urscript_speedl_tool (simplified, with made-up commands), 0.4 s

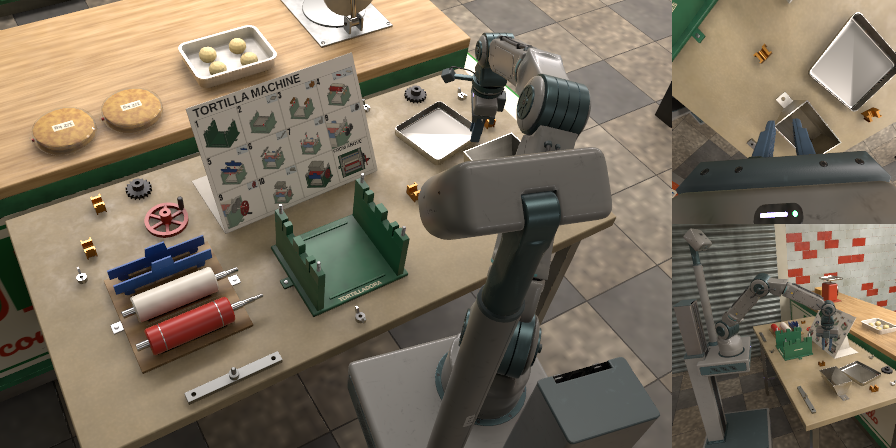R 362 1094 1210, -1 100 -1, 11 1 99, 24. Base. Camera 2103, 3 76 65, 100 -4 0

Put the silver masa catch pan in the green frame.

speedl(in_tool([0.014, 0.106, 0.103, -0.01, -0.01, -0.69]), a=5)
rq_move(198)
set_base([0.000, 0.000, 0.000])
